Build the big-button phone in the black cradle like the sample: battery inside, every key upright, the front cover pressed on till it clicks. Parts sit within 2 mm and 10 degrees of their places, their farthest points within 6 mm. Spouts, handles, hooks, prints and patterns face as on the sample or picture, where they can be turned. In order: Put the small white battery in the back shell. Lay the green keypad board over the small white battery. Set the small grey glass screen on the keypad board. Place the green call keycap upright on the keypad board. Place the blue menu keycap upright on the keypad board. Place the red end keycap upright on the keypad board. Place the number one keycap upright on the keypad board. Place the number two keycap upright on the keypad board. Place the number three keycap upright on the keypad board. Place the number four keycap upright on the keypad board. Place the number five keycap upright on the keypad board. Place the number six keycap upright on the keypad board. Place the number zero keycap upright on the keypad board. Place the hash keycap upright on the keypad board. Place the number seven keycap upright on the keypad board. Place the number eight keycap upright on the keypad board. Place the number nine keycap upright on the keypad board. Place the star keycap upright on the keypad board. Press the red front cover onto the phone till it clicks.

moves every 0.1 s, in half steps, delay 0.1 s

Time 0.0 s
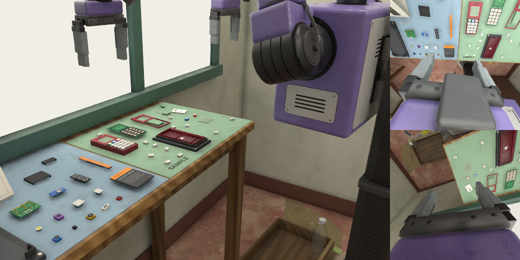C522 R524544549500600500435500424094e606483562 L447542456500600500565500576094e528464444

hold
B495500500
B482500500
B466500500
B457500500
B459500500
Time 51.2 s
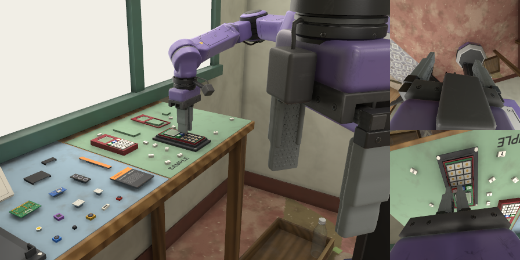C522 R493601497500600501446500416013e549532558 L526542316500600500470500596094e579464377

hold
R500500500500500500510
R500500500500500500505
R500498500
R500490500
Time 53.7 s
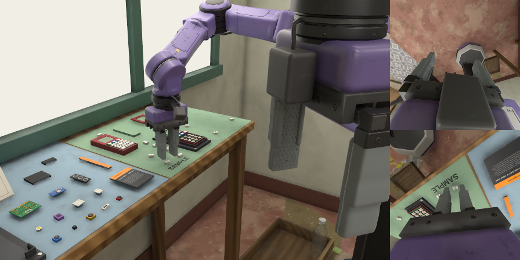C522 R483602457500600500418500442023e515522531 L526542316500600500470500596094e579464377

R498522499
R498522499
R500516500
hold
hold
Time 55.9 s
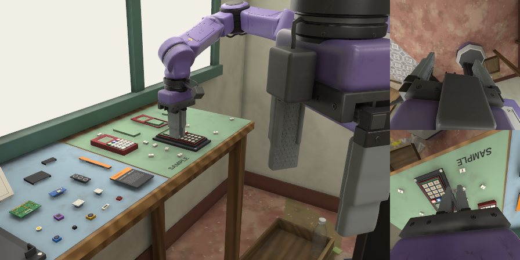C522 R489597480500600499437499422013e533525550 L526542316500600500471500596094e578464377

R509512535
R504510514
R501508504500498500500
hold
hold
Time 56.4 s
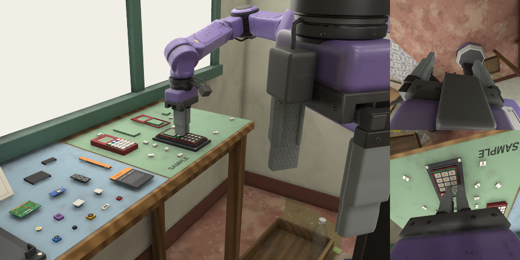C522 R491599489500600500446500416013e540528554 L526542316500600500470500596094e579464377

hold
R500504500
R500508500
R500510500
R500510500
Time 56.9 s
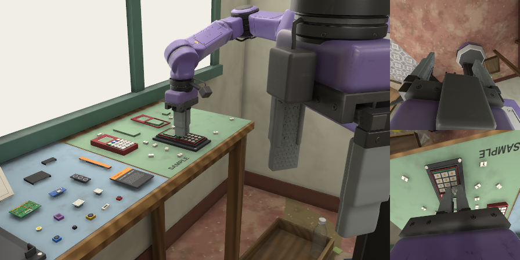C522 R491600489500600500446500416013e540528554 L526542316500600500470500596094e579464377

hold
hold
hold
hold
R500500500500500500510
R500500500500500500505
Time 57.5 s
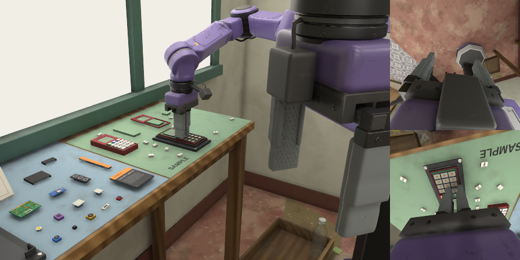C522 R491601489500600500446500416013e540528554 L526542316500600500470500596094e579464377

hold
hold
R500496500
R500488500
R500480506500506500500
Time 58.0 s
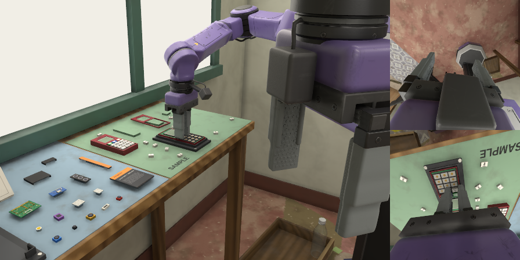C522 R491601489500600500446500416018e540528554 L526542316500600500470500596094e579464377

R502476520500518500500
R504480546500538500500
R507488578500566500500
R509496604500588500505
R510500620500602500500
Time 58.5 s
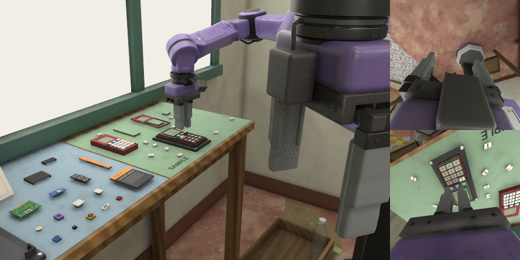C522 R492597500500600500421500438022e551533559 L526542316500600500470500596094e579464377

R510506620502602501500
R511512611502594501500
R509518585503572499500
R505522554501546498500
R502520526
